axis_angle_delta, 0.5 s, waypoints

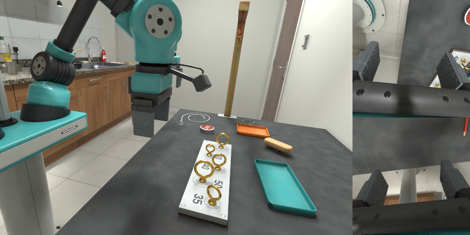R 625 -130 182, 0 0 -100, 3 -100 0, 86. L 519 262 200, 0 0 -100, 100 1 0, 94. Camera 773 -498 331, -24 91 -33, 96 28 6

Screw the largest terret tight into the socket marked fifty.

right position: -0.6 -0.4 0.3; rotation: -0.42 0.91 -0.07 0.6; gripper: 9.4
left position: 0.0 0.0 0.0; rotation: 0.66 -0.73 -0.16 0.1
